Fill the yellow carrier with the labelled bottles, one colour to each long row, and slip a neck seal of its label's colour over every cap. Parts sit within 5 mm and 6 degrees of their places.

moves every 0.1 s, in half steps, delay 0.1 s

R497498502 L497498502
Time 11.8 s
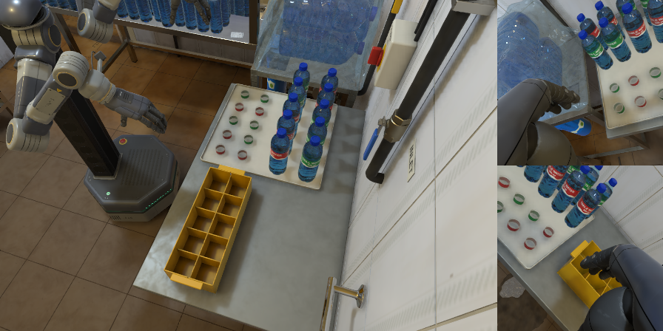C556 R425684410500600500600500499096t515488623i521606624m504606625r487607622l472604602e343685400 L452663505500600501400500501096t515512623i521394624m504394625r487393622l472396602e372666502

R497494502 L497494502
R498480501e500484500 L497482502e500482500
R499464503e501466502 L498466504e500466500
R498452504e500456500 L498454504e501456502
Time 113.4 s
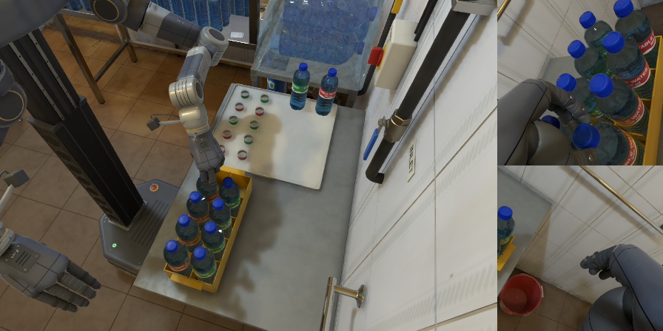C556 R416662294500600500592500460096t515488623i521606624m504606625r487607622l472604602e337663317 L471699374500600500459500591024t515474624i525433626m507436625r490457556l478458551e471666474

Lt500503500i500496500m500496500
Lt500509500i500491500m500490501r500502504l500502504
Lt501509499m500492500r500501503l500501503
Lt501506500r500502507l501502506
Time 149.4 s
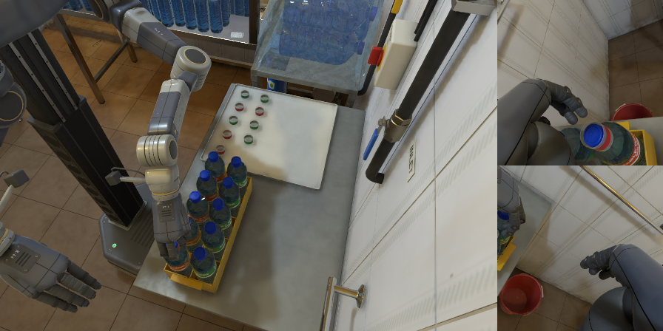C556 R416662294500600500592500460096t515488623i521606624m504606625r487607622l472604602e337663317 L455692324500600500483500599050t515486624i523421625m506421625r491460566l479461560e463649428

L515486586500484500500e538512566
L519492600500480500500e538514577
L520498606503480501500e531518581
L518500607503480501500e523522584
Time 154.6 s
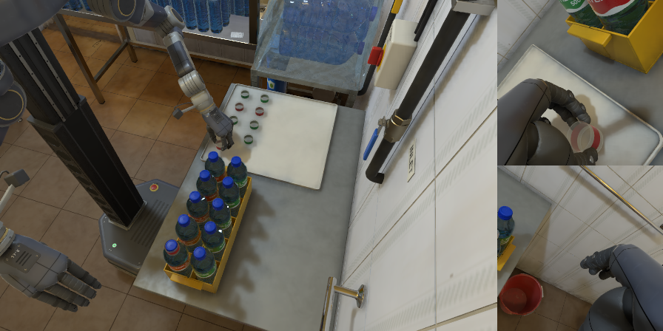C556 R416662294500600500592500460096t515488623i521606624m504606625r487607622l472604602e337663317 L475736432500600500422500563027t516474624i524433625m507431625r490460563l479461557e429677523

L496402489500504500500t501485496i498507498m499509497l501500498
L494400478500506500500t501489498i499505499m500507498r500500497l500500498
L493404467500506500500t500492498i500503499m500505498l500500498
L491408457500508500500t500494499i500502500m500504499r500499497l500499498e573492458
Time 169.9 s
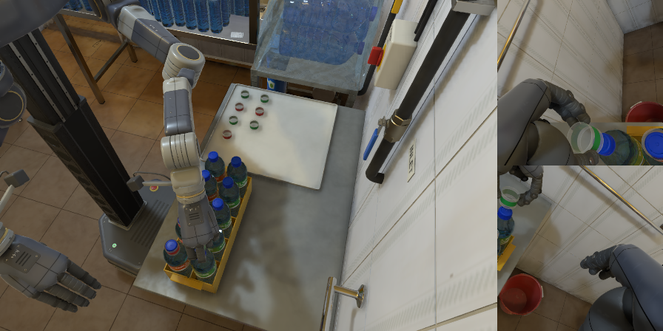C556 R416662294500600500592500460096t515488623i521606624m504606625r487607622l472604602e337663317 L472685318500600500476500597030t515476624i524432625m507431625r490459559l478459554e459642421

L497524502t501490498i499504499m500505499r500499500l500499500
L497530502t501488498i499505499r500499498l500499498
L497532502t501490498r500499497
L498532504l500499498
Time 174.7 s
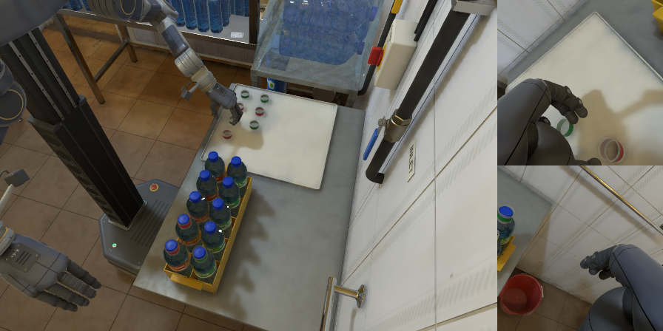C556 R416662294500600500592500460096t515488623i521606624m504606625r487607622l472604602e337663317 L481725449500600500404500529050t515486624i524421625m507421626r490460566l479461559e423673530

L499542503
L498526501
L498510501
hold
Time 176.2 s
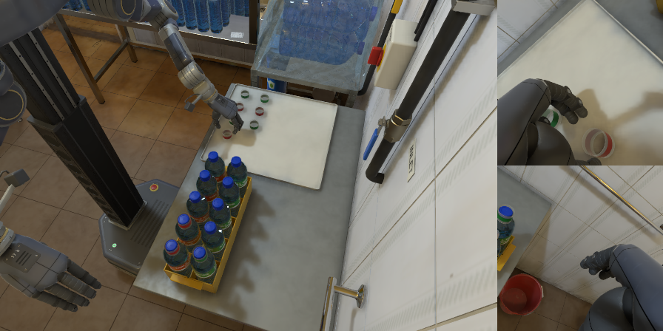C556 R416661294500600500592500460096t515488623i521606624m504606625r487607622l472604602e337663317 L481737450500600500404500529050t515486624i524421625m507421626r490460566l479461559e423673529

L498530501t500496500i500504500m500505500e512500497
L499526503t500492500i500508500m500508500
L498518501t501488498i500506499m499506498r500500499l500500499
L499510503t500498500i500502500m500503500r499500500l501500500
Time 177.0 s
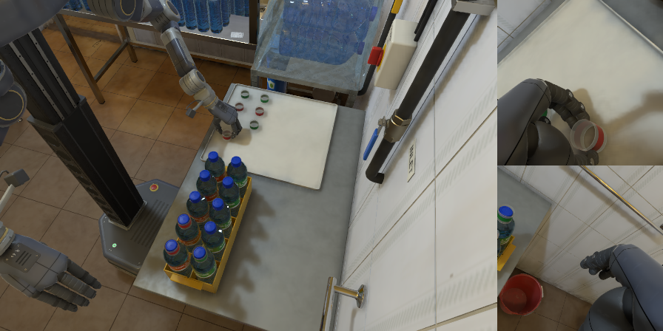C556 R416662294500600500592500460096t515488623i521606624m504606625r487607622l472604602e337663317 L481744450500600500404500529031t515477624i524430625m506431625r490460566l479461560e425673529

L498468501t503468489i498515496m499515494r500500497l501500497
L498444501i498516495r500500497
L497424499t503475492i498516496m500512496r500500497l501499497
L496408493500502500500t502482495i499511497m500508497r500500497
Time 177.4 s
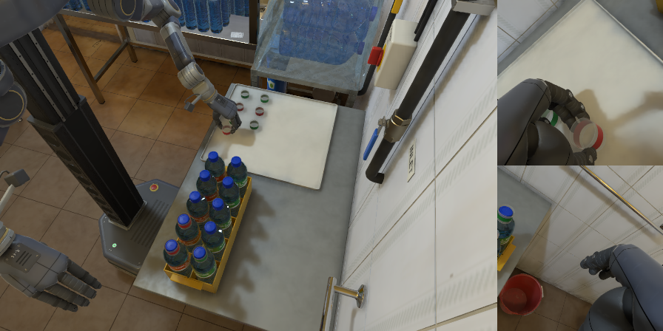C556 R416662294500600500592500460096t515488623i521606624m504606625r487607622l472604602e337663317 L481735450500600500404500529026t515473623i523430625m506434624r490460563l479461557e426671530

L495398484501506502500t502488497i499508498m500505499r500500497l500500498
L493396472501510502500t502489498i499506499m500503499r500500497l500500498e553474495
L490400459500512500500t501492498i499505499m500502499l500500498e564480484
L490408446500516500500t501494499i500504499m500501500r500499497l500499498e574486469
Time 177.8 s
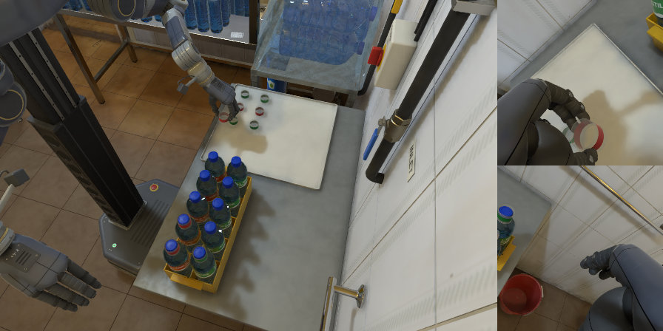C556 R416661294500600500592500460096t515488623i521606624m504606625r487607622l472604602e337663317 L480712445500600500406500534027t515474624i524430625m506433625r490460560l479460554e433665532

L487418434500520500500t500496499i500504499l500499498e585488451
L485428423500524500500t500497499m500501500r500499499e591488438
L484440412500528500500t500496499r500498500e592486424
L483450406500528500500l500500501e587482415
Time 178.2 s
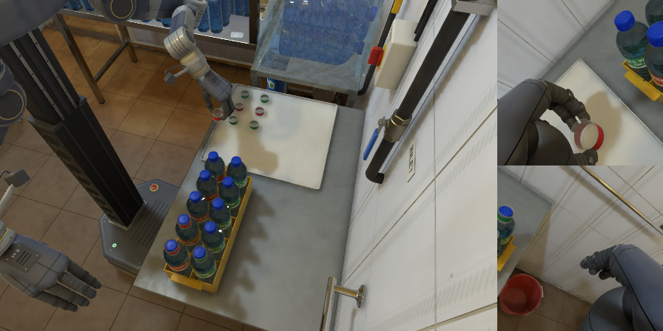C556 R416662294500600500592500460096t515488623i521606624m504606625r487607622l472604602e337663317 L477695429500600500413500549029t515475624i524430625m506433625r490459557l478459552e451662522

L481460403500530500500t501493499i499505499m500502499e577478409
L480470398500530500500t501492499r499500499l500499500e566480406
L479478396497532499500i499506499m500503499r499500499l500499499e551480408
L479484396497532499500t501491498e540480410
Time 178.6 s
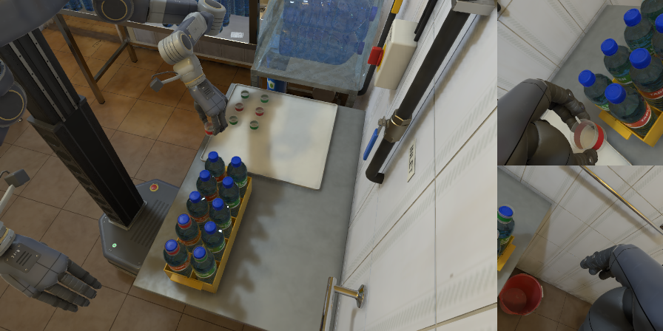C556 R416662294500600500592500460096t515488623i521606624m504606625r487607622l472604602e337663317 L474687407500600501426499567028t515475624i524430625m506433625r490458557l478459552e469658501

L481490395497532499500i499507499r500499499l500500499e531482410
L480494394498532501500t502490498m500503499e523482408
L481496395498532501500t501492499i499506499e515482410
L482500402497530499500t501493499i499505499m500502500
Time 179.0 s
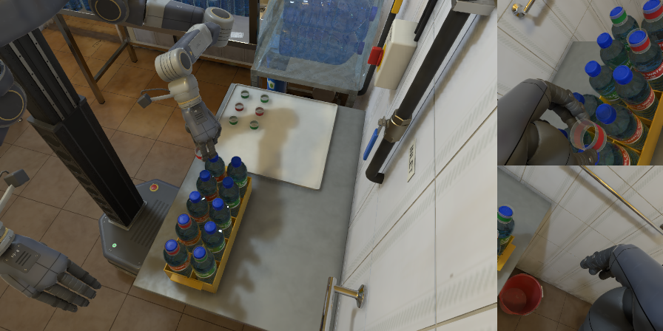C556 R416662294500600500592500460096t515488623i521606624m504606625r487607622l472604602e337663317 L469685382499600501445499584028t515475624i524430625m506433625r490457556l478458551e477653481

L484500408497528499500t501494499l501500500
L487500422497524499500t501495499i500504499m500501500r500501501l501500501
L490500439497520499500t501497499i500503499r500501502l501501502
L494500457497514499500m501500500r500501503l501501503e498488464
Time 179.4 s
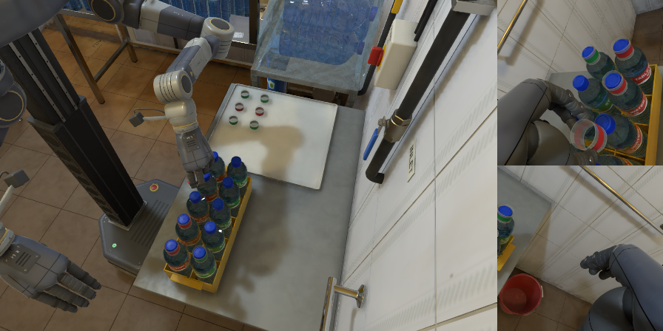C556 R416662294500600500592500460096t515488623i521606624m504606625r487607622l472604602e337663317 L466685363499600501463499593028t515475624i524430625m506433625r490457557l478458552e477650463

L495500475499510498500t501498500i499502500r500501503
L497498490t501495500i499504500r500501503l500501502
L499498498t501492498i499506499m500502499r500500501l501500500
Lt500495499i500504499m500501500r500500499l500500499
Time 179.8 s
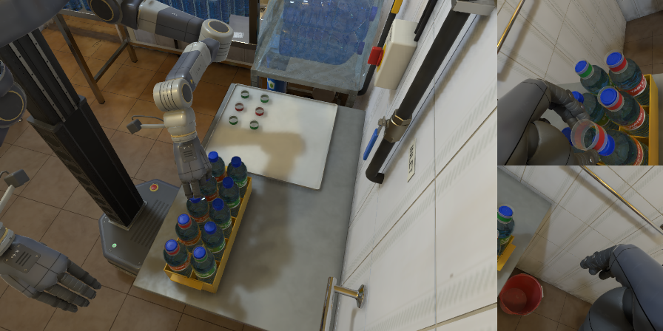C556 R416662294500600500592500460096t515488623i521606624m504606625r487607622l472604602e337663317 L465685357500600501469499595029t516476625i524430626m507433625r490459561l478460555e477648457

Lt500496499r500500499l500500499
Li499503499
Lt500497500r500500501l501500501
L499500505
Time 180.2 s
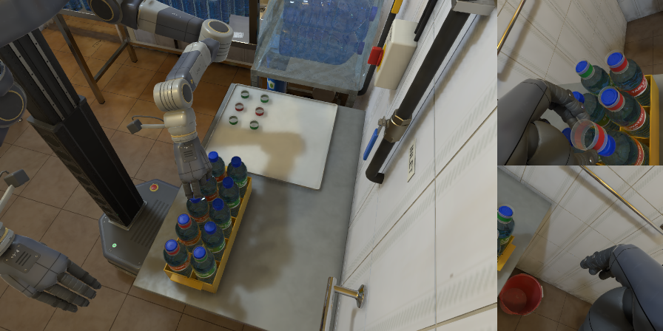C556 R416662294500600500592500460096t515488623i521606624m504606625r487607622l472604602e337663317 L465685357500600500469500595029t515476624i524430625m507433625r490459560l478460554e477648457

hold
Lt501497499i500502500m500499500r500500501l500500501
hold
Lt501498499r500501502l500500502
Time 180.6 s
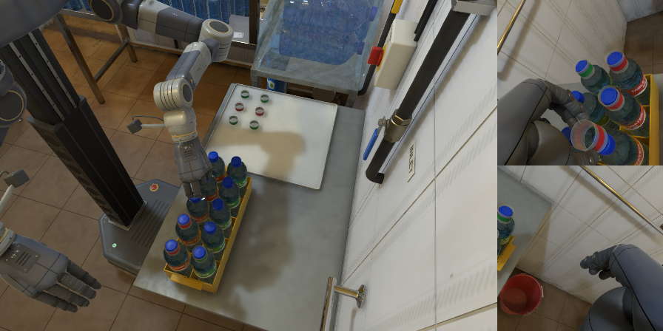C556 R416662294500600500592500460096t515488623i521606624m504606625r487607622l472604602e337663317 L465685357500600500469500595029t515476625i524430625m507433625r490459561l479460555e477649458

Lt500497500m500501500
L502502503t500496499i500504499m500502499r500501500
L505510504t501494499m500503499r500499498l500500499
L506518503m500502499l500500498
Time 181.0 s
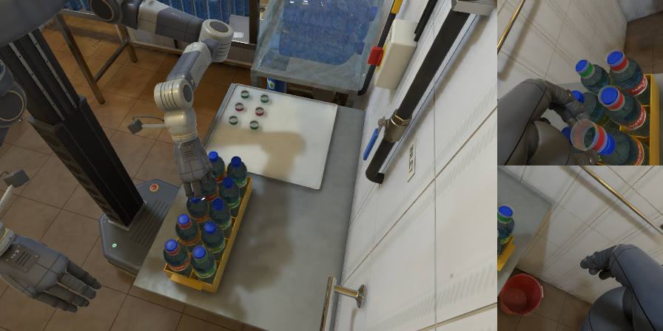C556 R416662294500600500592500460096t515488623i521606624m504606625r487607622l472604602e337663317 L466686357500600500469500595029t515476624i524431625m507433625r490460562l479460557e477649458

L502522503r500499498
L499524503
L499526503l501500499
L499526503
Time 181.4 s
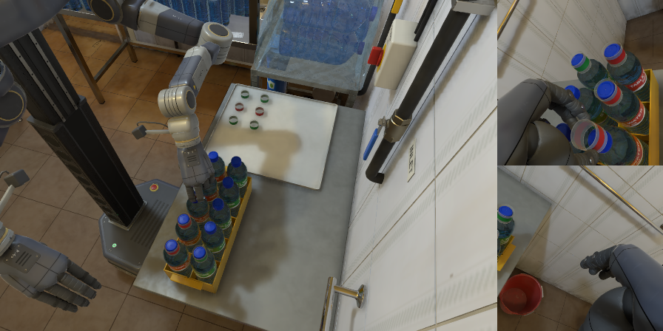C556 R416662294500600500592500460096t515488623i521606624m504606625r487607622l472604602e337663317 L466691357500600500469500595029t515476624i524431625m507433625r490459560l478460555e476652458

L498526504
L499522503
L499520503
L499516503t500497500i499502500m500501500
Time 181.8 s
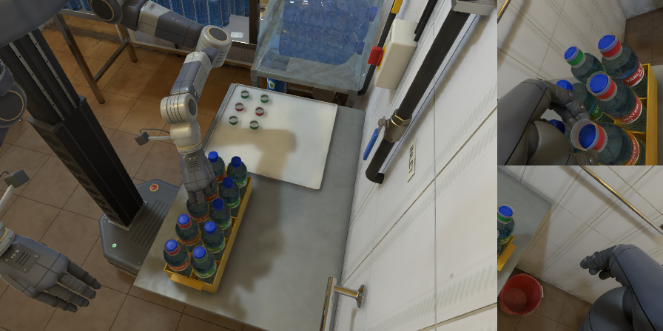C556 R416662294500600500592500460096t515488623i521606624m504606625r487607622l472604602e337663317 L466697357500600500469500595029t515476624i524431625m507433625r490459560l479460554e475655459

L499508503t499500500i500501500m500501500
Lt500502500i500498500m500498500
Lt500503500i500497500m500497500
Lt500504500i500496500m500495500
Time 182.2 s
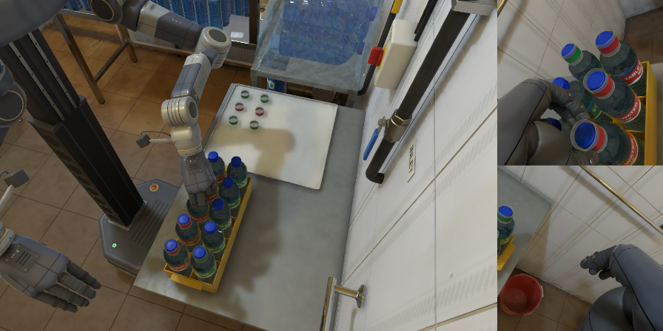C556 R416662294500600500592500460096t515488623i521606624m504606625r487607622l472604602e337663317 L466699357500600500469500595031t515477624i524429625m507432625r490459560l479460554e475656459

Lt500507500i500492500m500491500r500500502l500500501
Lt500507500m500491500r500501503l500500502
Lr500502503l500500503
Lt500502500r500501503
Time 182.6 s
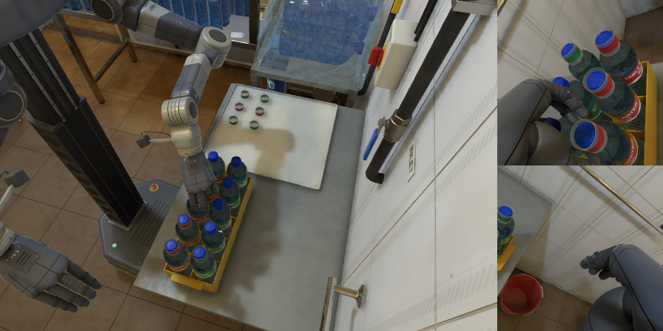C556 R416662294500600500592500460096t515488623i521606624m504606625r487607622l472604602e337663317 L467699357500600500469500595047t515485624i524422626m507423625r490459562l479460556e475656459

Ll500500502
L498486504r500500502
L499472505e506484499
L502464508500498500500r500500501l500501501e510478501
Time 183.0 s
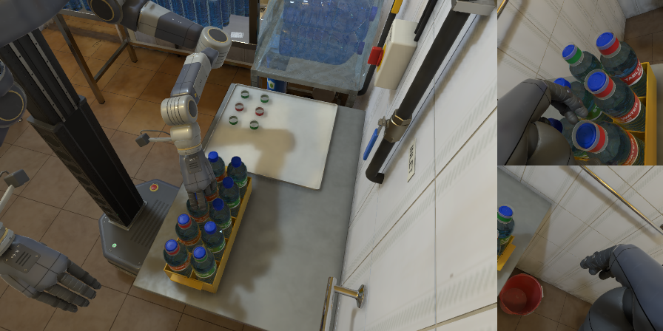C556 R416662294500600500592500460096t515488623i521606624m504606625r487607622l472604602e337663317 L466697357500600500469500595050t515486624i524421626m507421625r490460565l478460558e475656459

L506464518500496500500e509482508
L513470539500490500500e508492530
L522478561500484500500e508496551
L530486584500478500500
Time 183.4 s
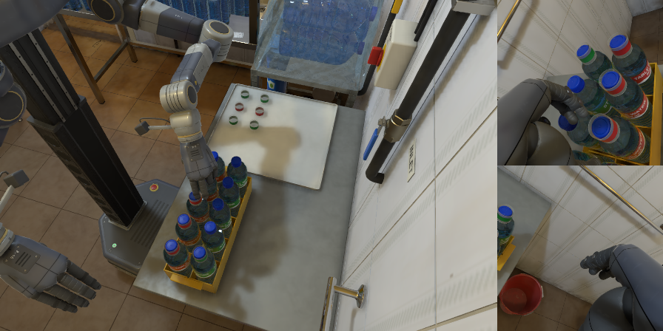C556 R416662294500600500592500460096t515488623i521606624m504606625r487607622l472604602e337663317 L469690363500600500463500593050t515486624i524421626m507421625r490460566l478461559e477652462

L536492597500474500500
L538498601500474500500
L539502602500474500500e485512590
L537504603501472502500e479508588
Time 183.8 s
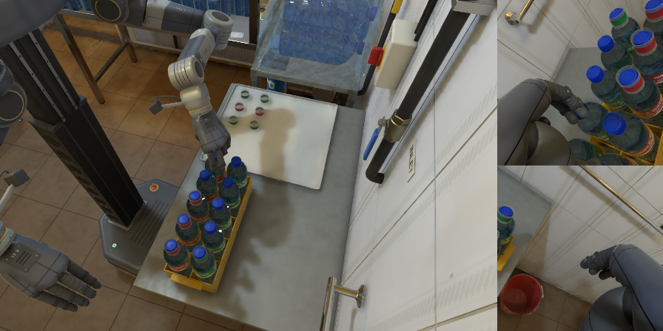C556 R416662294500600500592500460096t515488623i521606624m504606625r487607622l472604602e337663317 L477689384500600499446501584050t515486624i524421626m507421625r490460566l478461559e476655480

L536506602503472501500e473510585
L538508601502474499500e465514583
L538512601500474500500e458512580
L538514601500472500500
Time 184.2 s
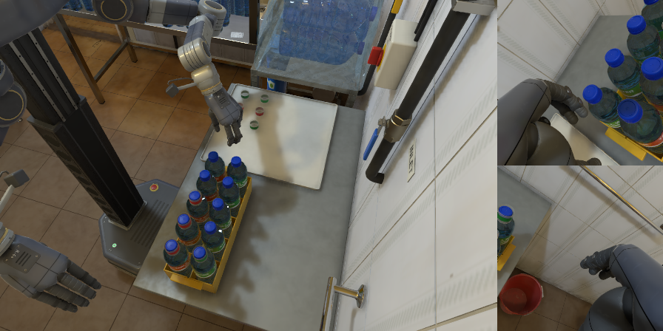C556 R416662294500600500592500460096t515488623i521606624m504606625r487607622l472604602e337663317 L485690406500600500430500571050t515486624i524421626m507421625r490460566l478461559e470658500

L537518599503472501500
L538522598503474501500e444512567
L537526596500474500500e439510563
L535532596500474500500e434514554
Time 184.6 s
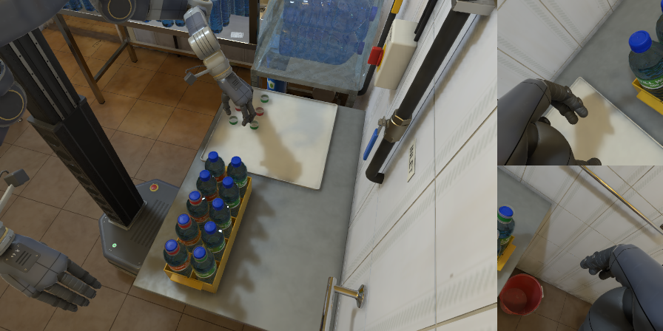C556 R416662294500600500592500460096t515488623i521606624m504606625r487607622l472604602e337663317 L494695428500600500416500555050t515486624i524421626m507421625r490460566l478461559e457661516

L534538594500474500500e434516545
L533548589502476499500e435518535
L532558583502478499500e441520525
L529570574500480500500e445522516
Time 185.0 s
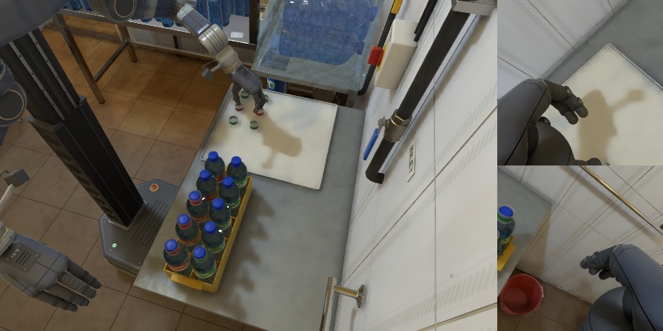C556 R416661294500600500592500460096t515488623i521606624m504606625r487607622l472604602e337663317 L501705448500600500408500538050t515486624i524421626m507421625r490460566l478461559e442665527

L523578563500482500500e450526506
L516584548500486500500e459528496
L512584532500492500500e469530490
L506574518502496499500e479526487
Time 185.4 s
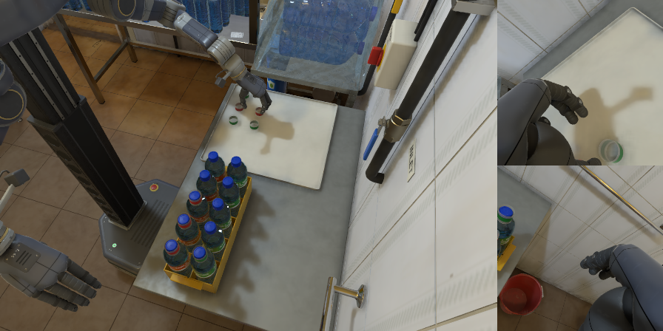C556 R416661294500600500592500460096t515488623i521606624m504606625r487607622l472604602e337663317 L506723461499600500404499527050t515486624i524421626m507421625r490460566l478461559e431670529

L500562507e486522487
L499544503499498498500e491516489
L499528503
L498512501
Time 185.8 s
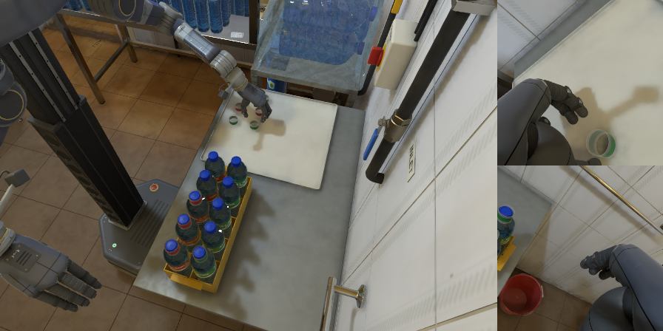C556 R416662294500600500592500460096t515488623i521606624m504606625r487607622l472604602e337663317 L507735462500600500403500525050t515486624i524421626m507421625r490460566l478461559e427675526

hold
L498500501
hold
L498500501
L497506499
L497516499
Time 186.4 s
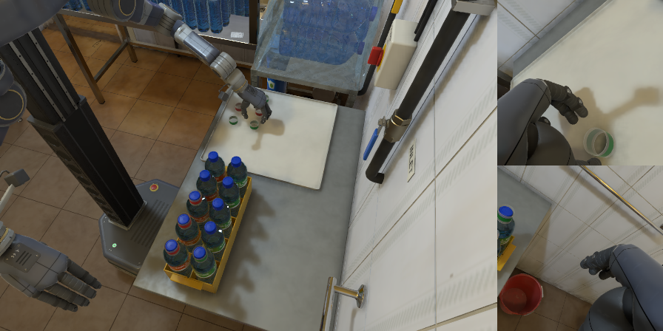C556 R416662294500600500592500460096t515488623i521606624m504606625r487607622l472604602e337663317 L507736462500600500403500525050t515486624i524421626m507421625r490460566l478461559e427676526

L498526501
L499530503t500496500i500504500m500504500
L499526503t500492500i500508500m500507500
L498518501t501488498i499506499m499505499r500500499
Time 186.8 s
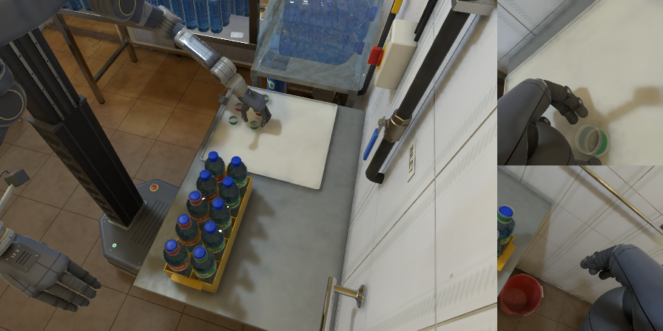C556 R416662294500600500592500460096t515488623i521606624m504606625r487607622l472604602e337663317 L507742462500600500403500525048t515485624i524422626m507422625r490460566l478461559e426678524

L498510501t500498500i500503500m500502500r500500501
Lt500497500i500504500m500504500
hold
L498496501t500499500i500501500m500502500
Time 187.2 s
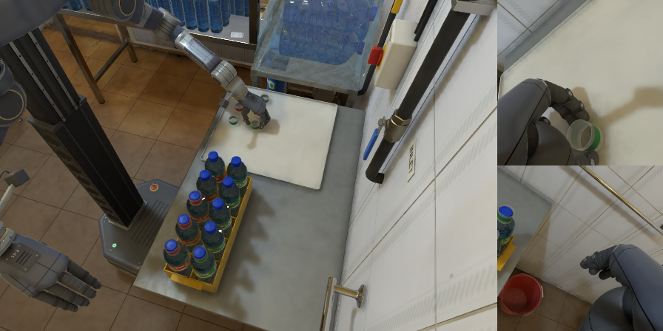C556 R416662294500600500592500460096t515488623i521606624m504606625r487607622l472604602e337663317 L507744462500600500403500525034t515478624i524428625m506428625r490460566l478461559e425679523

L498484501t501482496i499508498m499507498r500499498l501500499
L498468501t503469489i498515496m499514495r500500497l501500497
L498446501t502472490i498514496m499513495
L497426499500502500500t502476492r500500497l501500497
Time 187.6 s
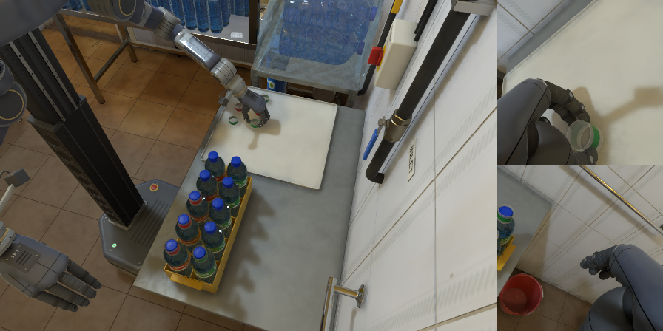C556 R416662294500600500592500460096t515488623i521606624m504606625r487607622l472604602e337663317 L507741462500600500403500525027t515473624i524431625m506430625r490460565l479461558e426678524

L494412490500504500500t501480494i499512497m500512496r500500497e528466521
L493402476500506500500t501483495i499510498m501510497r500500497l500499498
L489402460501508502500t501486496i499509498m501508498r500500497l500500498
L485410446501512502500t501489498i499507499m500506499l500500498
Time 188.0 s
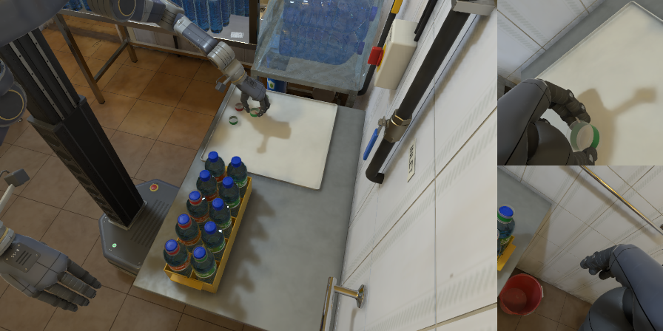C556 R416662294500600500592500460096t515488623i521606624m504606625r487607622l472604602e337663317 L506722459501600500404501528027t515473624i524432625m506430625r491460561l479461555e430672528

L484420436500516500500t501492499i499505499m500505499r499500497l500499498e562472487
L480428426500518500500t501493499i499504499m500504499r499499498e568472477
L478436418500518500500t501495499i499503499m500503499l500499499e573474467
L477444412500520500500t500496499i499502499m500502499r500498500l500499500e575476454
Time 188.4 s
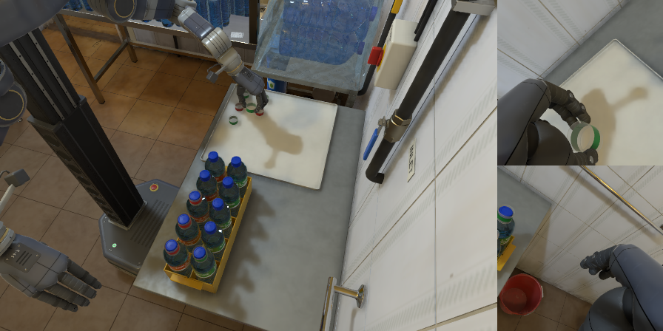C556 R416661294500600500592500460096t515488623i521606624m504606625r487607622l472604602e337663317 L503704445500600500408500538029t515475624i524432625m506430625r490460558l479460552e444666525

L476454407500522500500t500497499l500500501e573478446
L475460406498522501500t500496499i500501500r500499501l500500502e570478437
L474464404498522501500t501492498i500503500m500504499e565480432
L476468403500522500500t501487497i499505499m500506498l501500500e561478425
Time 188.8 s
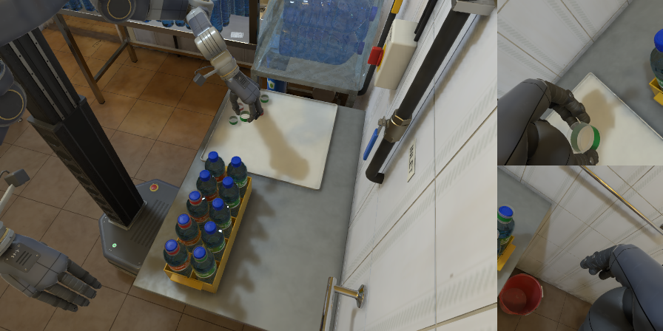C556 R416662294500600500592500460096t515488623i521606624m504606625r487607622l472604602e337663317 L498693424500600500415500552030t515476624i524432625m506430625r490458558l478459553e460660514

L475474401500522500500t501487497i499507498r500499498l500500498e553478421
L474478399497524499500m500507498l500499498e544478417
L474480399497524499500i499506499e537480416
L474482399499524498500r500499499e531480413
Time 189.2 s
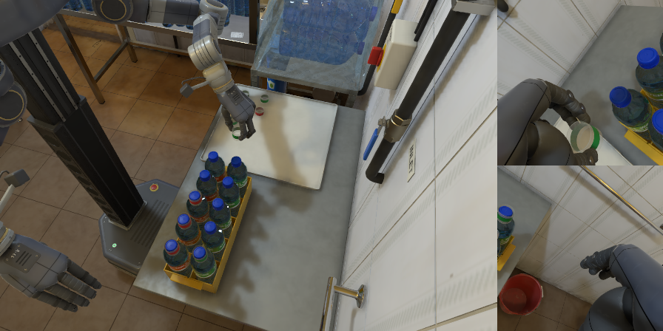C556 R416662294500600500592500460096t515488623i521606624m504606625r487607622l472604602e337663317 L493687401500600500425499567028t515475624i524432625m507431625r490457557l478459552e472655496

L474486399500522500500l500500499e523480413
L474488399498522501500e516480412
L474490399497524499500t501489498i499505499m500505499e510482413
L475492401499524498500t501490498e503482413
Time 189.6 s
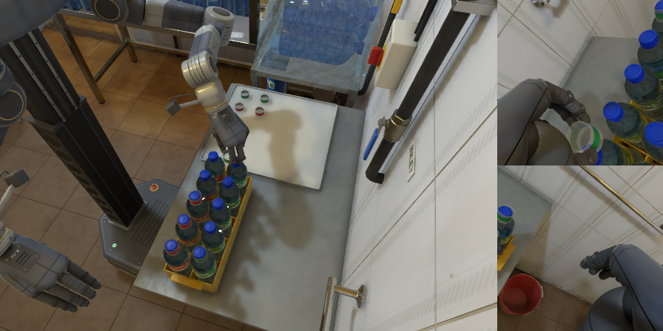C556 R416662294500600500592500460096t515488623i521606624m504606625r487607622l472604602e337663317 L487684378499600501438499579028t515475624i524432625m507431625r490457556l478458551e478650476

L475494401499524498500t501491498i500504499e495484411
L475494401497522499500t500492499m500504499e488484412
L475496406497522499500t500493499i500503499e483484415
L478498414497520499500t500494499r500501500l501500501e479486420
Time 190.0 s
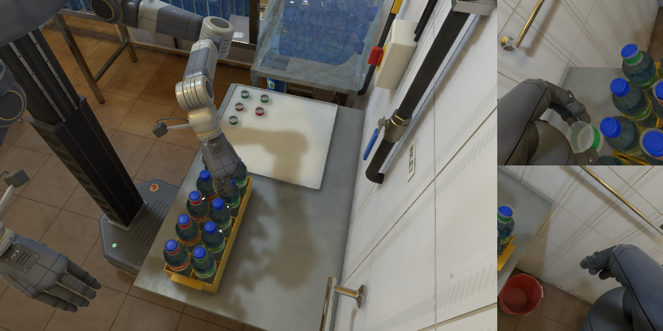C556 R416662294500600500592500460096t515488623i521606624m504606625r487607622l472604602e337663317 L482683355500600501454499589029t515475624i524432625m507430625r490457556l478458551e477646456

L481502428498518501500t501495499i499502500m500503499r500501501e477490432
L486504444497514499500m500502499r500501502l501501502
L493508465497508499500t501496499i499502500
L496512481499504498500t500496499r500501502l500501502
